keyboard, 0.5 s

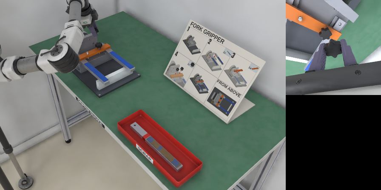R -232 774 1295, 24 95 20, 2 -21 98, 31. Base. Camera 949, 0 68 73, 100 0 0

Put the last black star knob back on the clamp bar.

> a37 f42 s44 k13 q31 j8 x29
